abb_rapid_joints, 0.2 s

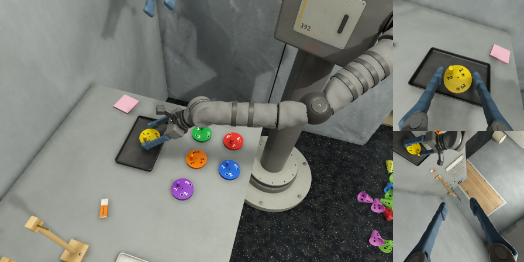R joints 60 104 -36 129 -84 45 -156, 479 -347 464, 80 44 -41, -22 85 48, 60. L joints 61 -15 -77 47 -136 41 -9, 628 -320 45, 39 -66 -64, -86 -51 0, 73. Camera 982 185 873, -46 -37 -80, -62 78 -1
T_ROB_R: MoveAbsJ [59.9,103.7,-35.7,129.4,-83.9,45.0,-155.8], vmax, fine, tool0;
T_ROB_R: g_MoveTo 60.5;
T_ROB_L: MoveAbsJ [60.8,-14.8,-77.3,47.2,-135.9,40.6,-8.7], vmax, fine, tool0;
T_ROB_L: g_MoveTo 73.1;

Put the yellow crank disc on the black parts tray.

T_ROB_L: MoveAbsJ [60.5,-15.4,-77.1,45.9,-135.2,39.9,-9.6], vmax, fine, tool0;
T_ROB_L: g_MoveTo 60.9;
